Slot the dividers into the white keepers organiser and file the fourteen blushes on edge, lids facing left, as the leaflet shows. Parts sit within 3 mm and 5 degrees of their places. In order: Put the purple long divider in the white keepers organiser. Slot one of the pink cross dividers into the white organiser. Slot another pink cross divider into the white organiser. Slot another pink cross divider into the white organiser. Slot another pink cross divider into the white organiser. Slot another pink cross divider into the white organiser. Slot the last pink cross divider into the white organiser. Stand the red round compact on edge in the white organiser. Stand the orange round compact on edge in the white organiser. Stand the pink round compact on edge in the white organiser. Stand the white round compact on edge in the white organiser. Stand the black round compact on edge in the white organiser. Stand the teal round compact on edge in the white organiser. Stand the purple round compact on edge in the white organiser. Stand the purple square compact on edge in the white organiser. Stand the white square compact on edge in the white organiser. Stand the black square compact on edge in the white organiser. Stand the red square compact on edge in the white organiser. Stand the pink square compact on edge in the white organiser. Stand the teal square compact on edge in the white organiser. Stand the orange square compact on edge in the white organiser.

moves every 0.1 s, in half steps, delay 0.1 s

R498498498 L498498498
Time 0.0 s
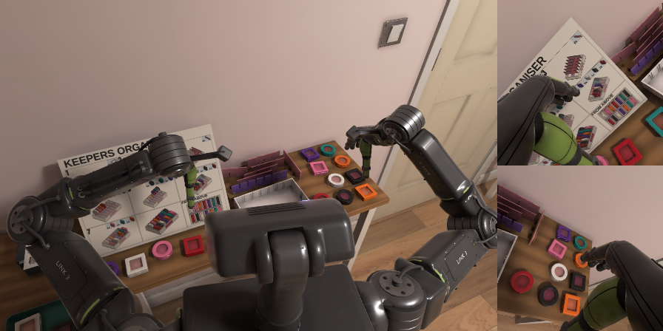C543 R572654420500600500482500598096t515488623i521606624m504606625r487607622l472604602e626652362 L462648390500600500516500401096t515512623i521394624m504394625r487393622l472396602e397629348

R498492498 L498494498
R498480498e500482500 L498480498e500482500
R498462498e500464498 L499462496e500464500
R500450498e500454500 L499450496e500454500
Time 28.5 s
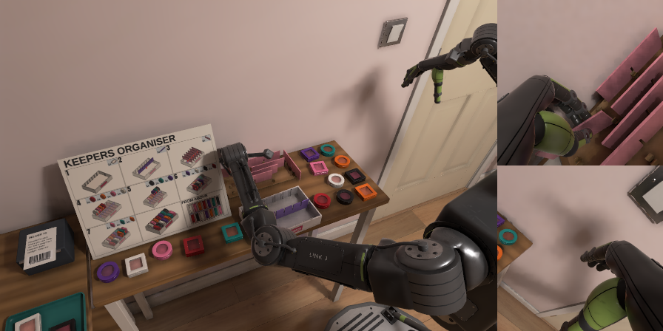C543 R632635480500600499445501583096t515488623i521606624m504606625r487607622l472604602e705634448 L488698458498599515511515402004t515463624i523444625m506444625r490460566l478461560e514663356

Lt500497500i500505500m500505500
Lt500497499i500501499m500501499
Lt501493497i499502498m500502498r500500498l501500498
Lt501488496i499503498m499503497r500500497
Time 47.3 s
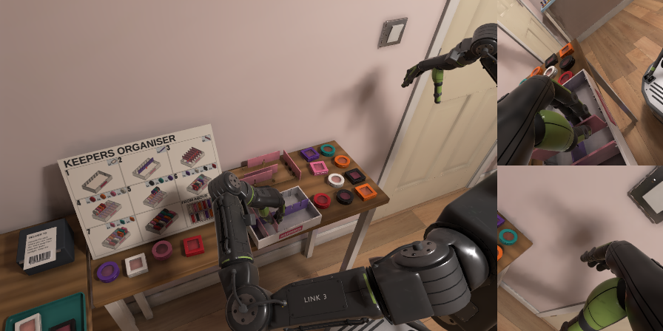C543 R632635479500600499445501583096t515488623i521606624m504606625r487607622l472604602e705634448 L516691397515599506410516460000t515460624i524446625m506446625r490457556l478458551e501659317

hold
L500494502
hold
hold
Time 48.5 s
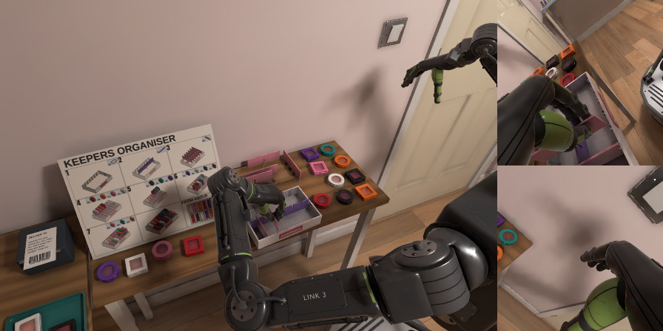C543 R632635479500600499445501583096t515488623i521606624m504606625r487607622l472604602e705634448 L515688397515599503410515460000t515460625i524446625m505446625r490457556l478458551e501658318

L500498498
L502496498498500500500
L502494498496500501500
L502494500494500503500
L500494500491498505500
L500496500491498505500
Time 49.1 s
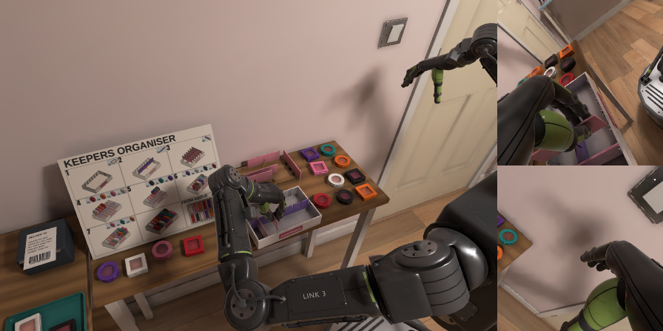C543 R632635479500600499445501583096t515488623i521606624m504606625r487607622l472604602e705634448 L516687397514599500409513460000t515460625i524446625m505446625r490457556l478458551e500658320

L502498498494500503500
L502504498
L500508498
L500510498t501490496i498505498m500505498
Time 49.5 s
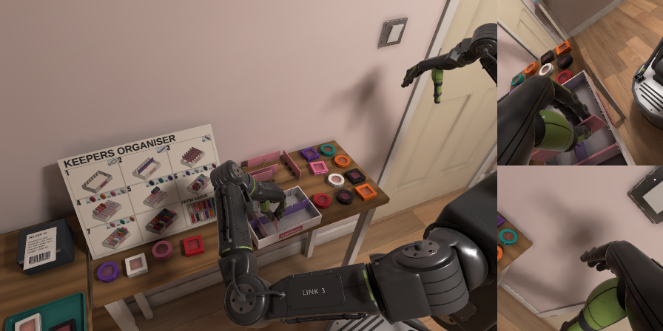C543 R632635480500600499445501583096t515488623i521606624m504606625r487607622l472604602e705634448 L516687397512599495409509459000t515460625i524446625m505446625r490457556l478458551e500657321

L500508500
L500506500504500501500
L500506498506500503500
L503508494508500503500
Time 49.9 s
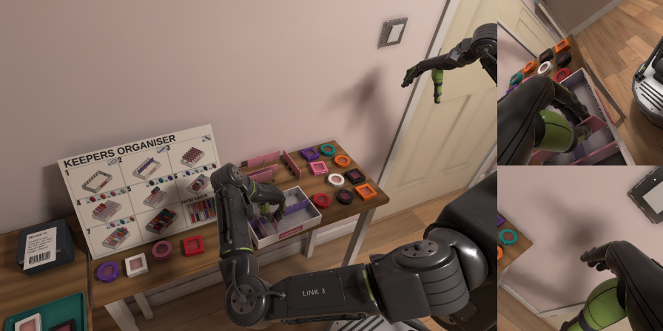C543 R632635480500600499445501583096t515488623i521606624m504606625r487607622l472604602e705634448 L515690398512599496409509459000t515460624i523446625m506447625r490457556l478458551e501658321

L503508494508500503500
L503508496506500503500
L501508496
L500510498
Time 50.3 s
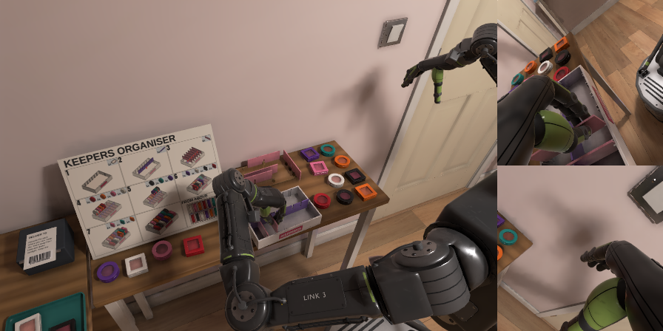C543 R632635479500600499445501583096t515488623i521606624m504606625r487607622l472604602e705634448 L516692397510600501409509459000t515460624i523446625m506447625r490457556l478458551e501659318

L500510498
L500510498
L500510498
L502510498
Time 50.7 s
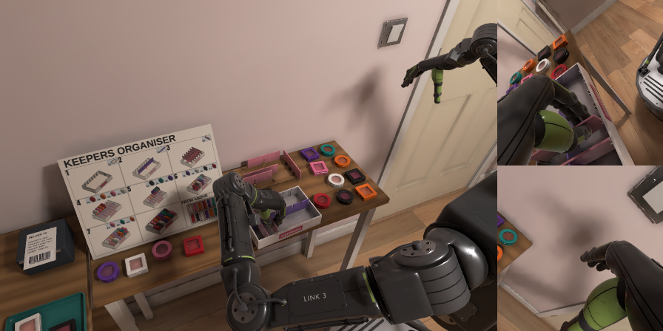C543 R632635480500600499445501583096t515488623i521606624m504606625r487607622l472604602e705634448 L516694397509600501409509459000t515460624i523446625m506447625r490457556l478458551e501659318

L502510498
L500508498
L500506498
L500504498
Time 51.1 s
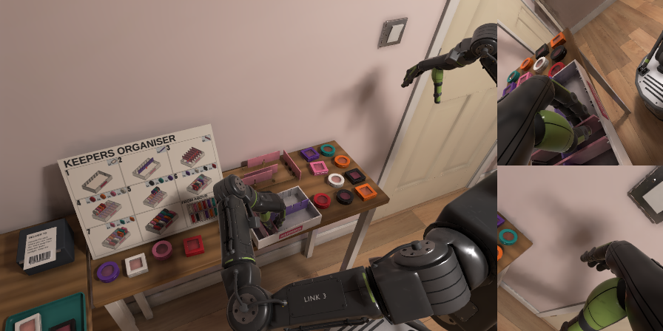C543 R632635480500600499445501583096t515488623i521606624m504606625r487607622l472604602e705634448 L516697397509600501409509459000t515460624i523446625m506447625r490457556l478458551e502660317

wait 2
Lt501491497i500504498m500504498
Lt500496499i500502499m500502499
Lt500501500i500499500m500499500
Lt500503500i500498500m500497500
Lt500504500i500496500m500496500
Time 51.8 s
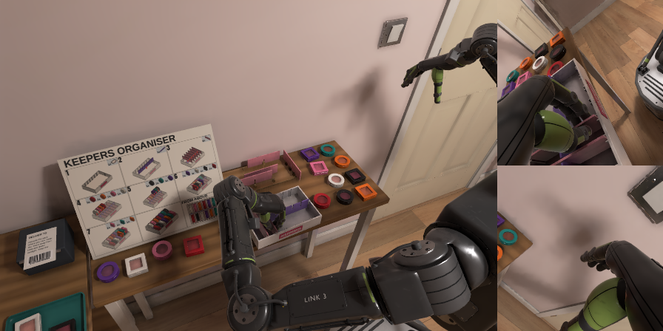C543 R632635480500600499445501583096t515488623i521606624m504606625r487607622l472604602e705634448 L516698397509600501409509459000t515461624i524446625m506446625r490457556l478458551e502661317

Lt500504500i499496500m500496500
Lm500497500r500501502l500500501
Li500498500m500498500r500502504l501502503
Lr501504505l501502506
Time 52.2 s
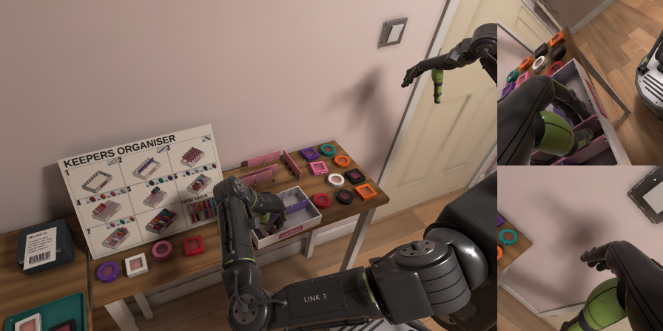C543 R632635479500600499445501583096t515488623i521606624m504606625r487607622l472604602e705634448 L516698397509600501409509459009t515465624i523441625m506441625r490457556l478458551e502661317

L502494498r500501506l501501503
L502488498r500500504l500500502
L501474504500498500500r500499503l500500502
L500460512500496500500r500500502
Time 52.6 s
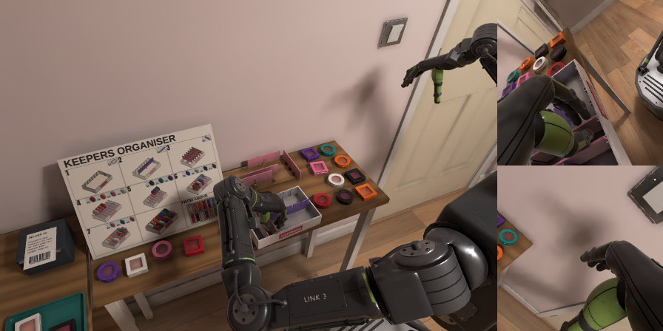C543 R632635479500600499445501583096t515488623i521606624m504606625r487607622l472604602e705634448 L516697397509600501409509459010t515466624i523440625m506440625r490459563l478460556e502660317

L501464524500486500500r500500502
L503480535498472502500r500501502l501501502
L505490541498466502500l501500501
L504494547500464502500i500501500m500501500r500500501l501501501
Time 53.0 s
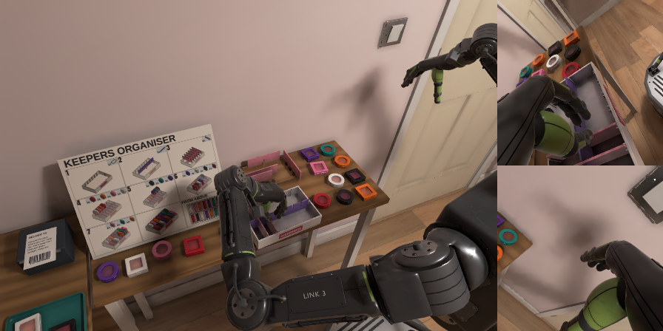C543 R632635480500600499445501583096t515488623i521606624m504606625r487607622l472604602e705634448 L516690402509600501414508449010t515466624i523440625m506440625r490460565l478460558e501659320

L504496549500464502500l500500501
L504496549500464502500
L503494551500462502500
L504494549500464502500t500499500e501496522
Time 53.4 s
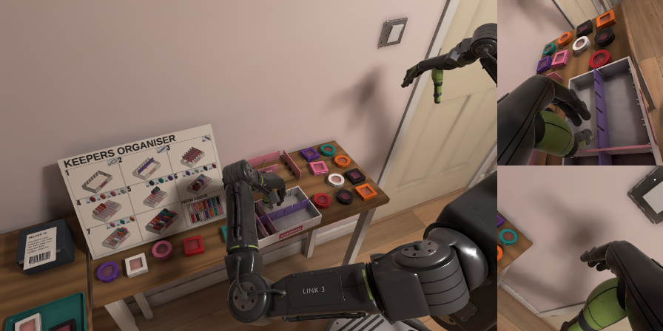C543 R632635480500600499445501583096t515488623i521606624m504606625r487607622l472604602e705634448 L516690413507600502431507427009t515466624i523441625m506441625r490460566l479461560e502660324

L504496549499464504500
L504494549499464504500
L504496549500464502500
L504494549500464502500
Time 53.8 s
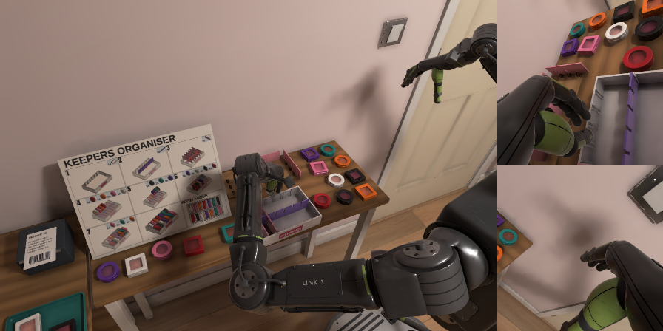C543 R632635480500600499445501583096t515488623i521606624m504606625r487607622l472604602e705634448 L517689425505600503454505411008t515465624i523441625m506441625r490460566l478461560e502660330

L504494549500464502500
L503494551500464502500
L502496549500464502500
L504494549499462504500
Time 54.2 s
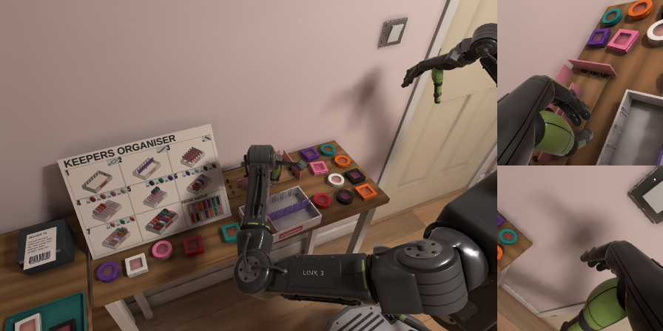C543 R632635480500600499445501583096t515488623i521606624m504606625r487607622l472604602e705634448 L518688436503600503479503402008t515465624i523441625m506441625r490460566l478461560e504660338

L504494549497464504500
L503494551498464502500
L501494551500464502500
L504496549499464504500
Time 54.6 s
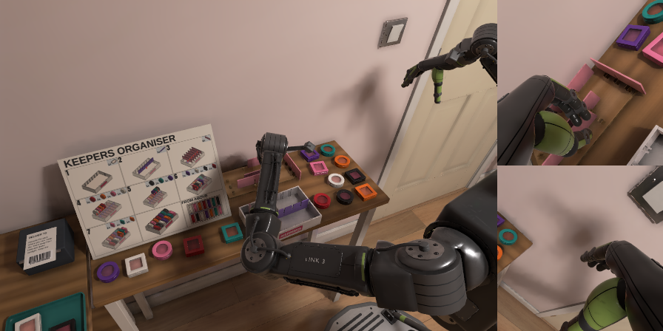C543 R632635480500600499445501583096t515488623i521606624m504606625r487607622l472604602e705634448 L518687447501600501507501400008t515465624i523441625m506441625r490460566l478461560e508660349

L504494547499464504500
L502494545500466502500
L501496534500474502500
L501496522500484502500
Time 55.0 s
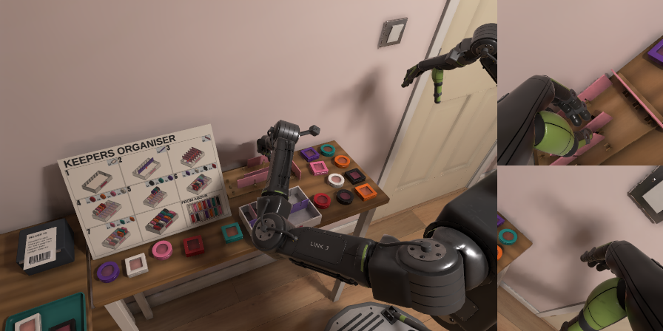C543 R632635480500600499445501583096t515488623i521606624m504606625r487607622l472604602e705634448 L519687458500600500533500406008t515465624i523441625m506441625r490460566l478461560e514658361

L499496510500492502500
L500498500500496500500
hold
hold
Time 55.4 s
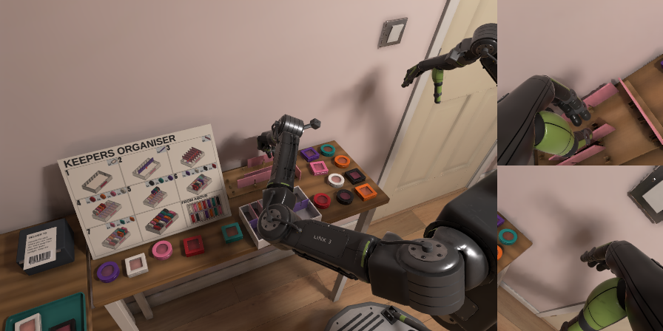C543 R632635480500600499445501583096t515488623i521606624m504606625r487607622l472604602e705634448 L519687462499600499541500409008t515465624i523441625m506441625r490460566l478461560e517657365

L496508497
L496520497
L495532495
L495536495
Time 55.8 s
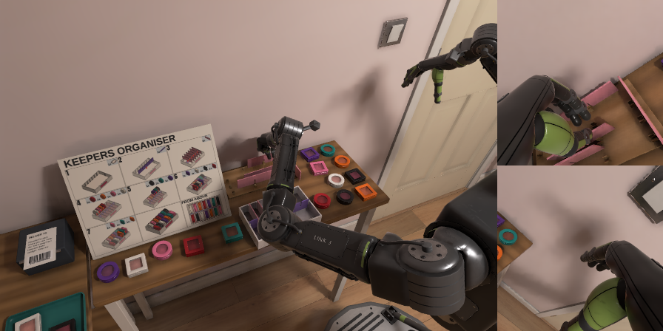C543 R632635480500600499445501583096t515488623i521606624m504606625r487607622l472604602e705634448 L519689462499600500541500409008t515465624i523441625m506441625r490460566l478461560e517658365

L497532496
L499524496e499506494
L499516496
L498510498
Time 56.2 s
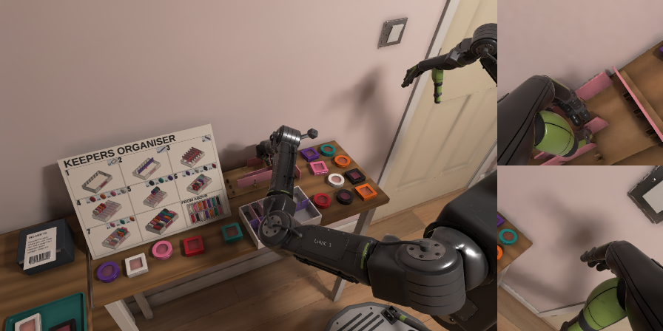C543 R632635480500600499445501583096t515488623i521606624m504606625r487607622l472604602e705634448 L518696461499600499541500409008t515465624i523441625m506441625r490460566l478461560e518661363

L500506498
hold
hold
Lt500495500i500504500m500505500
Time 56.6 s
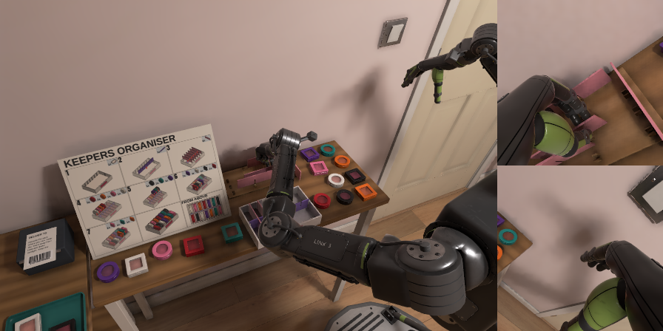C543 R632635480500600499445501583096t515488623i521606624m504606625r487607622l472604602e705634448 L518698461499600500541500409008t515465624i523441625m506441625r490460566l478461560e518662363

hold
Li500504500m500505500
Lt500495500i500505500
L500498498t500501500m500500499
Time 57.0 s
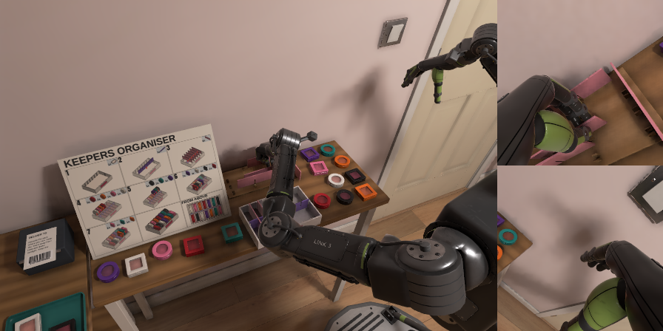C543 R632635480500600499445501583096t515488623i521606624m504606625r487607622l472604602e705634448 L518698461499600500541500409001t515461625i523445625m506445626r490460566l478461560e518662363

Lt501496499i500501500m500502499
Lt501491497i499502498m500504498r500500498l500500498
Lt501486495i499503498m500506498r500500497l501500497
Lr500500497
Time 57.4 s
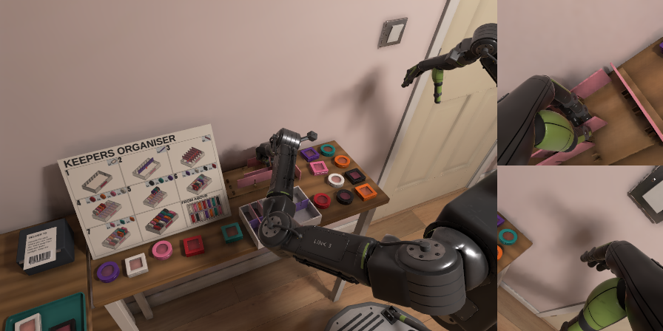C543 R632635480500600499445501583096t515488623i521606624m504606625r487607622l472604602e705634448 L518698461499600500541500409000t515460625i524446625m506446625r490460565l478461559e518661363

L500496498i499506498m500507497r500500497l501499497
L500492498t501489496r500500497
L500484498m499507497r500500497l500500498
L498470498r500500497l500500498
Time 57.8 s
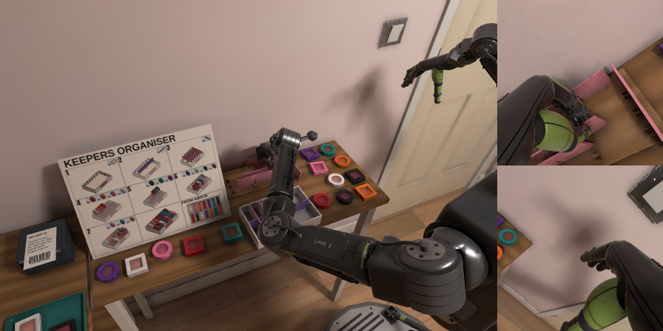C543 R632635480500600499445501583096t515488623i521606624m504606625r487607622l472604602e705634448 L518697461499600500541500409000t515460624i524446625m507446625r490460561l479460555e518661363

L499456496
L500444488500504500500i499505498r500499497l500499498
L501442480500508500500
L502458472500518500500
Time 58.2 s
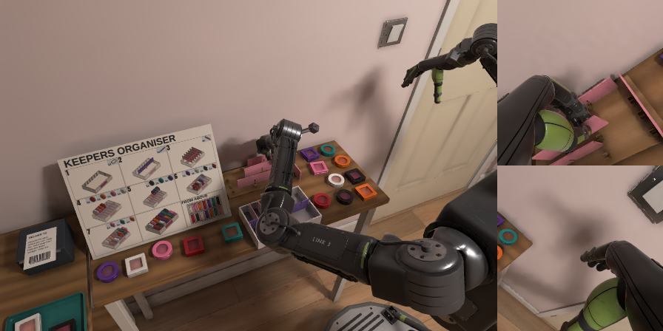C543 R632635480500600499445501583096t515488623i521606624m504606625r487607622l472604602e705634448 L518688460499600500539500408000t515460624i524446625m506446625r490459558l479459553e516658363

L503480462500530500500r500499498l500499498
L502494454500536498500
L503496450500536498500
L503496448500536498500r499498499
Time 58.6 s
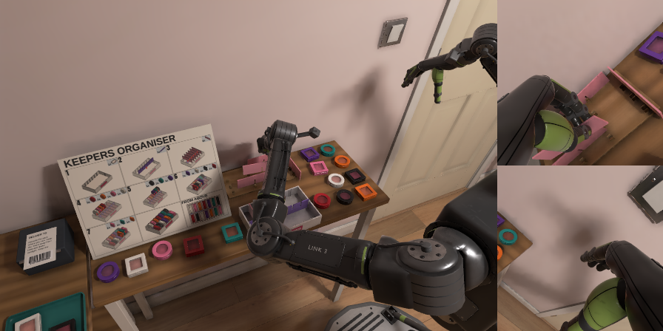C543 R632635480500600499445501583096t515488623i521606624m504606625r487607622l472604602e705634448 L518684452499600500518501402000t515460624i524446625m506446625r490458556l478458551e511658356

L503498448498536500500
L503496450498536500500
L503496450500536498500
L503498448500536498500
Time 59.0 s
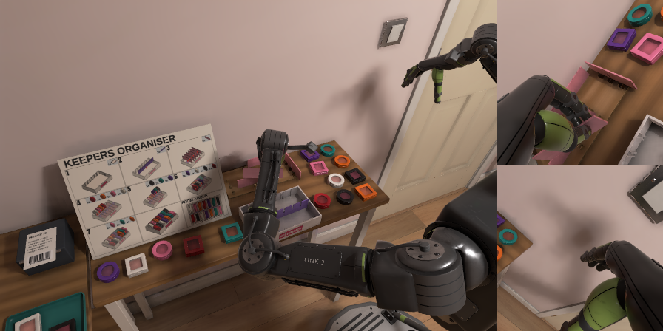C543 R632635480500600499445501583096t515488623i521606624m504606625r487607622l472604602e705634448 L519683441499600500491500400000t515460624i524446625m506446625r490457556l478458551e506658347

L503496448500536498500
L503496448498536500500
L503496448498536500500
L505498450498536498500
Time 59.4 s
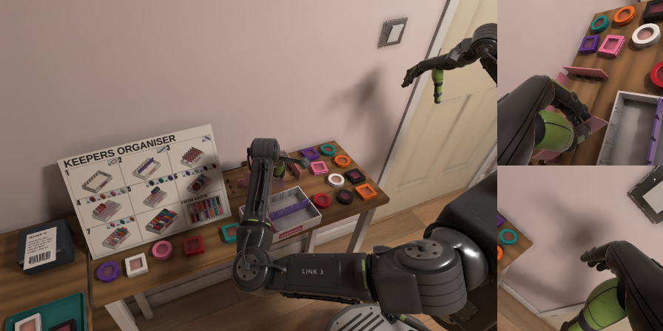C543 R632635480500600499445501583096t515488623i521606624m504606625r487607622l472604602e705634448 L520683430499600501464500407000t515460624i524446625m506446625r490457556l478458551e503658338

L505498450500536498500e488488468
L503496448500536500500e490490470
L501494448500536500500
L503498448498536498500
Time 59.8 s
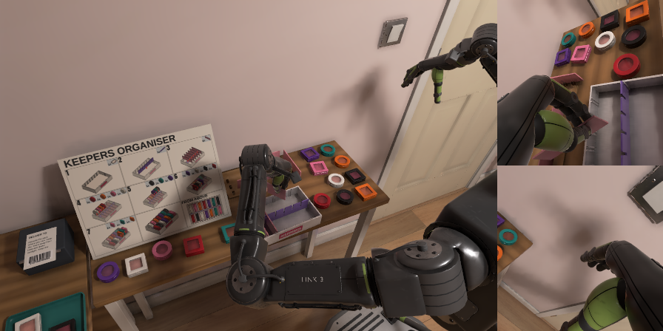C543 R632635480500600499445501583096t515488623i521606624m504606625r487607622l472604602e705634448 L521683419500600501440500420000t515460624i524446625m506446625r490457556l478458551e501656330

L503496450498536498500
L505498450498536500500
L505496450500534500500
L502496452500534500500
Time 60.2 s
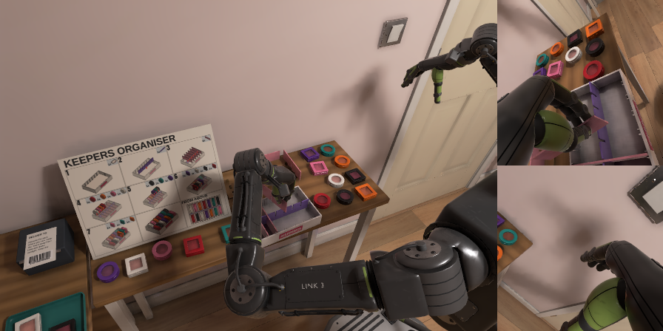C543 R632635480500600499445501583096t515488623i521606624m504606625r487607622l472604602e705634448 L522682409500600501421500439000t515460624i524446625m506446625r490457556l478458551e500656325

L502496456498532500500
L502498466498524500500
L503498478498514500500
L501498490
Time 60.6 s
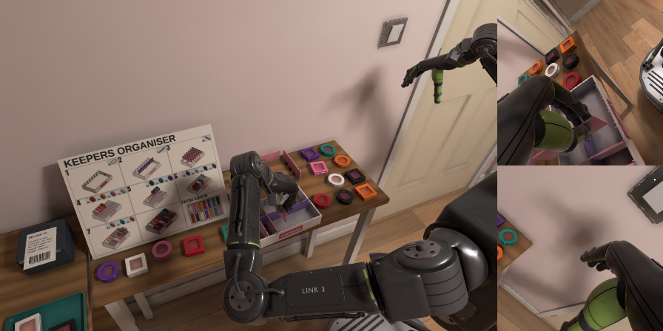C543 R632635479500600499445501583096t515488623i521606624m504606625r487607622l472604602e705634448 L522682401500600500410500457000t515460624i524446625m506446625r490457556l478458551e499655322

L501498496500502500500
hold
hold
L500500498500500498500
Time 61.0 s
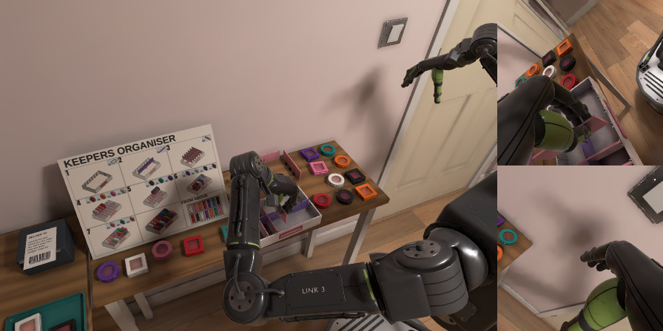C543 R632635480500600499445501583096t515488623i521606624m504606625r487607622l472604602e705634448 L522682400500600500409500458000t515460624i524446625m506446625r490457556l478458551e499655321

L502504500
L502506500500500498500
L502508502501500496500
L500508502
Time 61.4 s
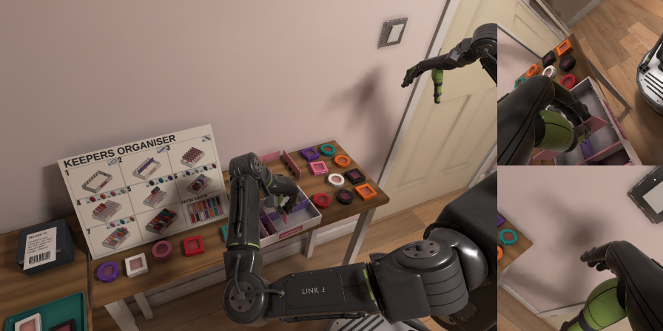C543 R632635480500600499445501583096t515488623i521606624m504606625r487607622l472604602e705634448 L522683400502600500409502458000t515460624i524446625m506446625r490457556l478458551e500655322

L500508500501500496500
L502510500
L502510500
L500510500500500498500
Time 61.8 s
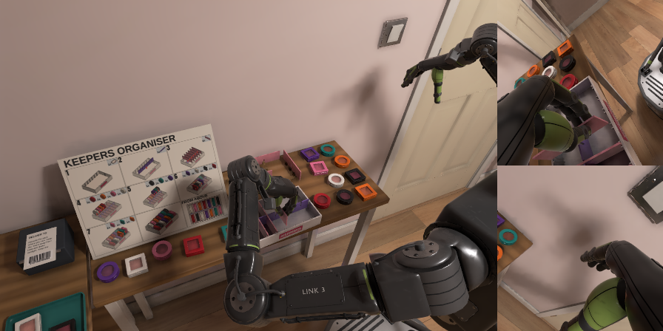C543 R632635479500600499445501583096t515488623i521606624m504606625r487607622l472604602e705634448 L522686401504600500409504459000t515460624i524446625m506446625r490457556l478458551e500657322

L500510498
L500508498500500500500
L500506500
L500504500
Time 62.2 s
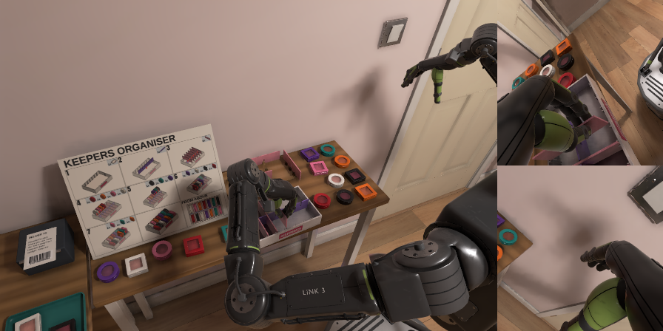C543 R632635479500600499445501583096t515488623i521606624m504606625r487607622l472604602e705634448 L522688401505600500409504459000t515460624i524446625m506446625r490457556l478458551e501658322

L500506498504500503500
L501506496508500503500
L503506494508500503500
L503508494508500503500
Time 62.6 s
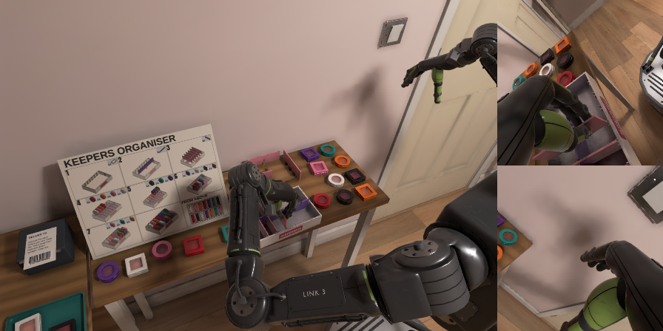C543 R632635479500600499445501583096t515488623i521606624m504606625r487607622l472604602e705634448 L522690401503600503409504459000t515460624i524446625m506446625r490457556l478458551e501658320

L501510496
L500510498
L500508498
L502508498t502489496m500507496
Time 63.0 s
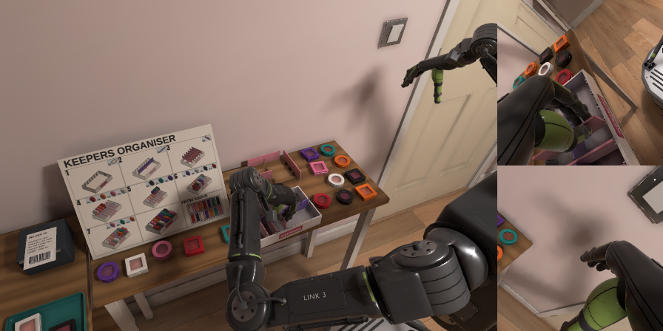C543 R632635479500600499445501583096t515488623i521606624m504606625r487607622l472604602e705634448 L523692401502600506409505459000t515460624i524446625m506447625r490457556l478458551e501659318

L500510498
L500510498
L500510498
L500510498
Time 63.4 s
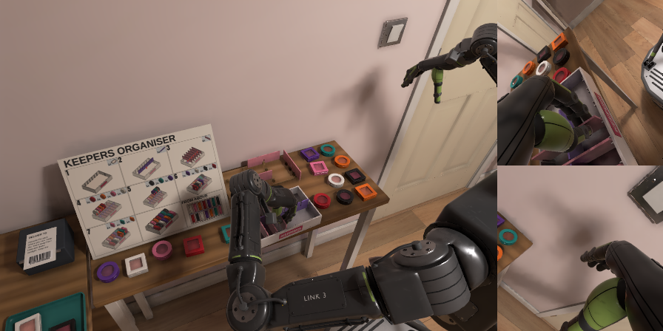C543 R632635480500600499445501583096t515488623i521606624m504606625r487607622l472604602e705634448 L522695401502600506409505459000t516460624i524446625m507447625r490457556l478458551e502660318

L500508498
L500506500
L500504500
hold
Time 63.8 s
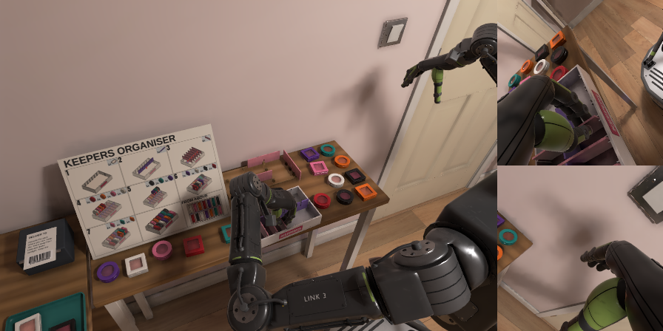C543 R632635479500600499445501583096t515488623i521606624m504606625r487607622l472604602e705634448 L522697401502600506409505459000t516460624i524446625m507447625r490457556l478458551e502661318

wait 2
Lt500495498i499502499m499503498
Lt500501500i500499500m500499500
Lt500502500i500498500m500498500
Lt500504500i500496500m501496500
Lt500504500i500496500m500496500
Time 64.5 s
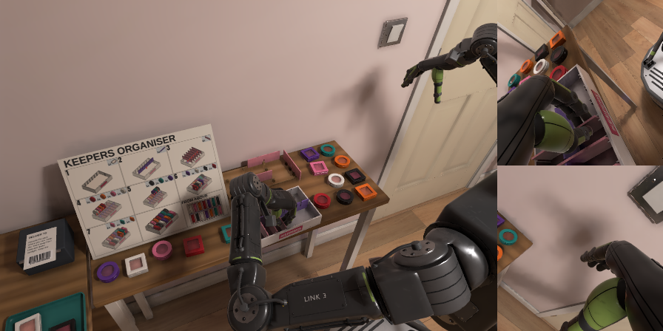C543 R632635479500600499445501583096t515488623i521606624m504606625r487607622l472604602e705634448 L522697401502600506409505459002t516462624i524445625m507445625r490457556l478458551e502661318

Lm500496500r500501501l500501501
Lr500501502
Li500499500r500502506l501502505
L502494498m499499500r500501504l501501504
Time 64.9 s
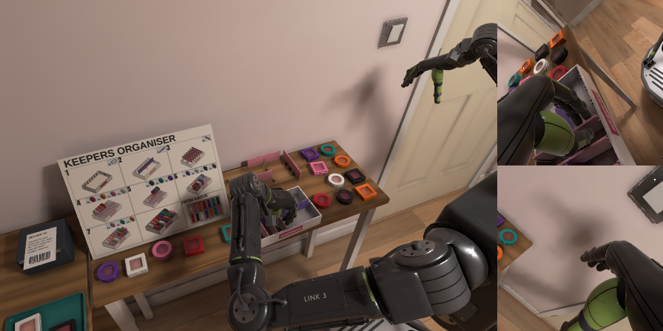C543 R632635480500600499445501583096t515488623i521606624m504606625r487607622l472604602e705634448 L522697401502600506409505459009t516466624i524441625m507441625r490458557l478459551e502661318

L502488498t499501500r500501506l501502504
L498476502500498500500r500501505l500501504
L493460509500492500500l500500504
L489464521502482498500m500501500r500500502
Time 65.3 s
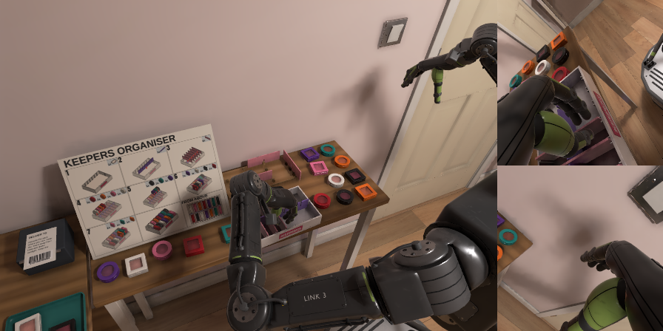C543 R632635479500600499445501583096t515488623i521606624m504606625r487607622l472604602e705634448 L522694401502600506409504458011t515466624i524441625m506440625r490459564l479461557e502660318

L486480528502472498500t500499500r500500501
L483492534504464499500
L481496536504462499500e498496500
L479496538504462499500i500501500
